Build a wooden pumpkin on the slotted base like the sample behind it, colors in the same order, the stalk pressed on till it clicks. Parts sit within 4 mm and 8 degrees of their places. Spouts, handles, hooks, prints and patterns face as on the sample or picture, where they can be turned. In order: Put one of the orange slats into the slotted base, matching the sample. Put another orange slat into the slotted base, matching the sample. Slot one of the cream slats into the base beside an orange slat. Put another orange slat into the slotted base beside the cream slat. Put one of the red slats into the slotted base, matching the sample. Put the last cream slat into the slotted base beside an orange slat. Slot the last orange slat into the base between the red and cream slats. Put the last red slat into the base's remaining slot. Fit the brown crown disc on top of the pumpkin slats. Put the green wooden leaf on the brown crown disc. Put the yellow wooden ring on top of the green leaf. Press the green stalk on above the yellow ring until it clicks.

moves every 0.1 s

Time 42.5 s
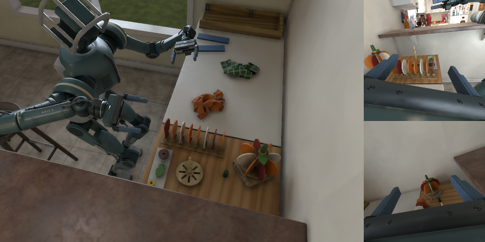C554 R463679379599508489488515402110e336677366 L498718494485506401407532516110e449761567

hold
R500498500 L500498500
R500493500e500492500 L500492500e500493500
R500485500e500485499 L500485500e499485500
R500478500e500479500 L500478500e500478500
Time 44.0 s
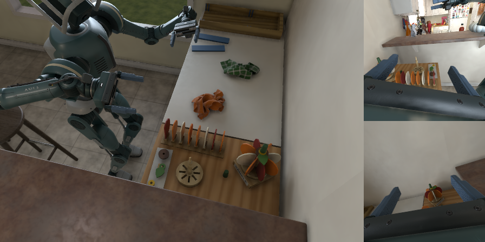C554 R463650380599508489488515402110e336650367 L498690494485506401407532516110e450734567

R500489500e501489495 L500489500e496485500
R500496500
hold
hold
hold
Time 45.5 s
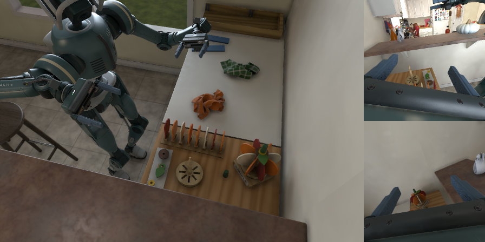C554 R441649362593508465464515408110e317647378 L503688464461506408413532538110e471730549

B511503423
B512503420
B512503419
B512503420
B512503422
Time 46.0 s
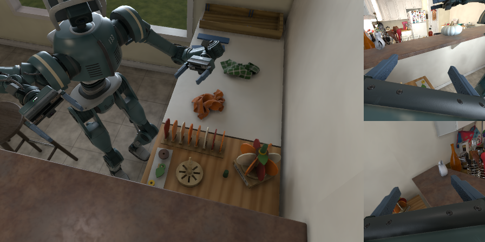C554 R411649348579508440439515422110e296647400 L499688428436506423428532562110e494730519

B511502425
B510502431
B509502438
B508503446
B506502455
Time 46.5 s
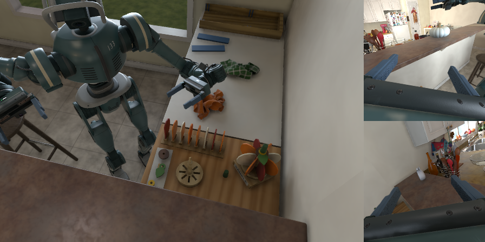C554 R384649344563508423423515438110e285647422 L489688402420506440445532577110e505730490

B505501466
B504501477
B502501488
hold
L500500501
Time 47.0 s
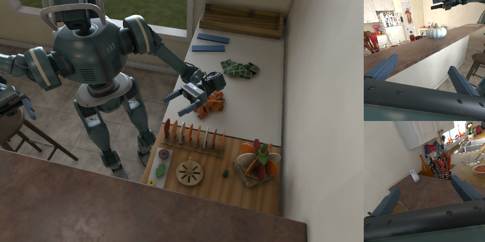C554 R378648344558508419419515443110e282647429 L485688395417506445449532580110e507730480

hold
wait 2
R500500500
hold
hold
L502504504500500500460
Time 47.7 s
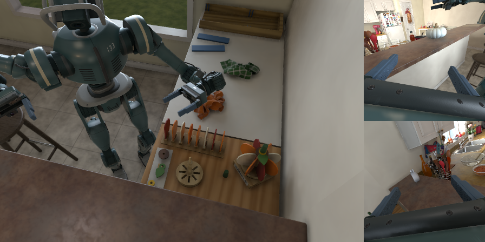C554 R378649344558508419419515443110e282647429 L485688395417506445449532580110e507730481

L505509510501499499460
L510517519503496498460
L515524525505493496460
L517527527508490495460
L517527526510487494460
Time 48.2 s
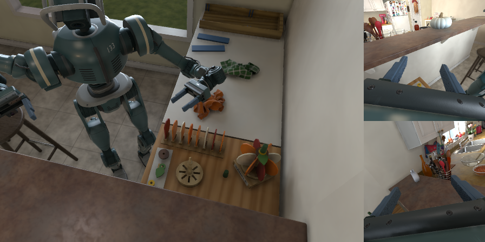C554 R378649344558508419419515443110e282647429 L492699407425517436441528576067e507732495

L516527525512486494460
L516526525513486494460
L516526524513486495466
L515528523512486495500e489497536
L514530522512486496500e486499532
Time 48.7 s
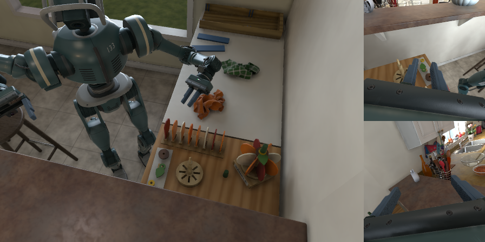C554 R378649344558508419419515443110e282647429 L501714419446538425425519563022e504730518

L514531521513485497500e486498530
L513533520514485498500e486498527
L511534518514486499500
L510535516513486499500
L510537514513486500500
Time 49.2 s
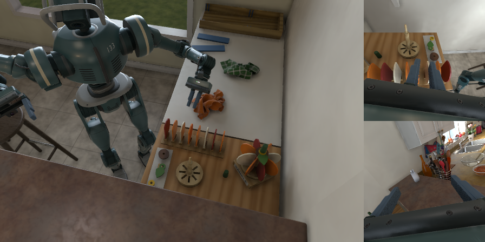C554 R378649344558508419419515443110e282647429 L507731429468558425411508544020e496730532

L508540512514486501500
L506543509513486501500
L504545506510489501500
L502543502506493501500
L500531497503497500500
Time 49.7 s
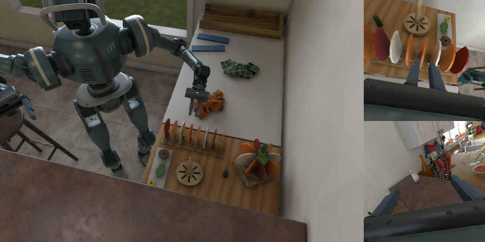C554 R378649344558508419419515443110e282647429 L509754432480570432404499527020e490731537

L498518493
L498507494
hold
hold
hold
L500504496500499500500
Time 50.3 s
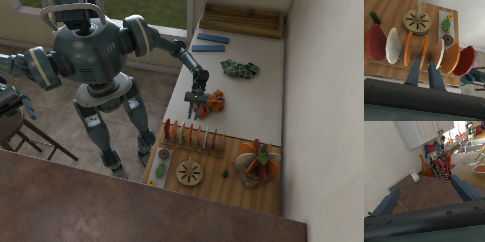C554 R378649344558508419419515443110e282647429 L509757430481570432404500527020e490732535

L500509490
L498517483500499500500
L496522479500499500500
L495519482
L497512488500500500480
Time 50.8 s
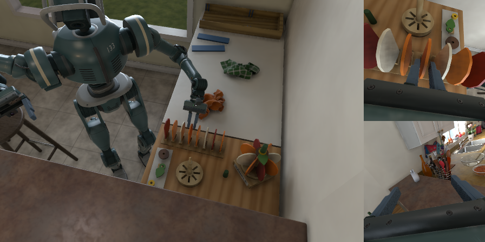C554 R378649344558508419419515443110e282647429 L507765422481570431403500526020e490736529

L498507494
L499504497
hold
L500502499
hold
hold
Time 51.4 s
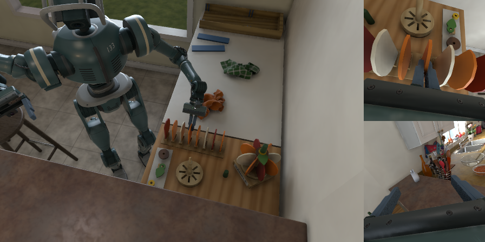C554 R378649344558508419419515443110e282647429 L507766420481570432403500526005e490737527

L500496499
L500490499e500501499
L500481500
L499474500
L500465499500503500500
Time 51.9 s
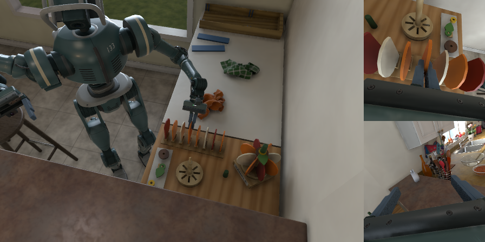C554 R378649344558508419419515443110e282647429 L507759420482570431403500526005e492736527

L500458496500506500500
L502456487500512500500
L504461476500516501500
L509474464500518500500e531490447
L511488456500518500500e522495438
